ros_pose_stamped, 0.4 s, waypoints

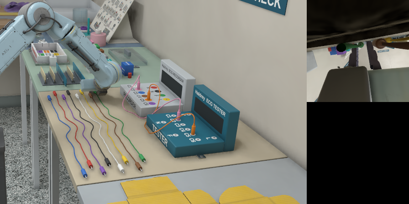R 385 -527 15, 79 1 -61, -2 100 -1, 19. Base. Camera -1291 -114 659, 87 -34 -37, -34 -94 8
pose: {position: {x: 0.3851, y: -0.5269, z: 0.0150}, orientation: {x: -0.010, y: 0.898, z: -0.001, w: 0.439}}
gripper: {position: 0.0195}
base: {forward: 0.0000, left: 0.0000, turn_left: 0.000}

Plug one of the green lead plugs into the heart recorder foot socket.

pose: {position: {x: 0.3850, y: -0.5267, z: 0.0150}, orientation: {x: -0.010, y: 0.898, z: -0.001, w: 0.439}}
gripper: {position: 0.0005}
base: {forward: -0.0002, left: 0.0000, turn_left: 0.000}
